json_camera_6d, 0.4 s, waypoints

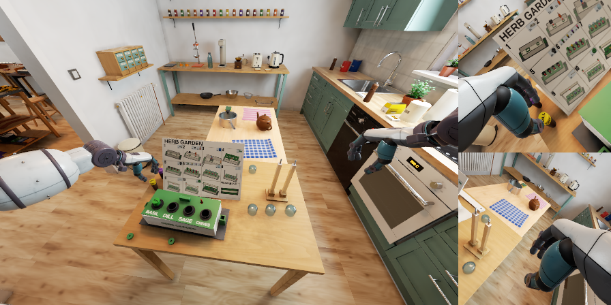R 464 34 532, 0 76 65, -6 -65 76, 45, tips 21 25 153, 34 90 155, 9 91 155. L -407 111 779, 0 76 65, -43 58 -69, 38, tips 21 -29 153, 33 -87 155, 9 -87 154. Base. Camera 714, 0 -76 -65
{"right": {"position": [0.464, 0.034, 0.532], "rotation": [-0.998, 0.040, -0.049, -0.063, -0.648, 0.759], "gripper": 0.045, "thumb": [0.021, 0.025, 0.153], "index": [0.034, 0.090, 0.155], "middle": [0.009, 0.091, 0.155]}, "left": {"position": [-0.407, 0.111, 0.779], "rotation": [0.903, 0.275, -0.330, -0.429, 0.585, -0.688], "gripper": 0.038, "thumb": [0.021, -0.029, 0.153], "index": [0.033, -0.087, 0.155], "middle": [0.009, -0.087, 0.154]}, "base": [0.000, 0.000, 0.000]}

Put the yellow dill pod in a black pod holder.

{"right": {"position": [0.464, 0.034, 0.531], "rotation": [-0.998, 0.042, -0.051, -0.066, -0.649, 0.758], "gripper": 0.045, "thumb": [0.021, 0.025, 0.153], "index": [0.034, 0.091, 0.155], "middle": [0.009, 0.091, 0.155]}, "left": {"position": [-0.407, 0.119, 0.786], "rotation": [0.904, 0.280, -0.324, -0.428, 0.588, -0.687], "gripper": 0.038, "thumb": [0.021, -0.028, 0.153], "index": [0.033, -0.088, 0.154], "middle": [0.009, -0.088, 0.154]}, "base": [0.000, 0.000, 0.000]}
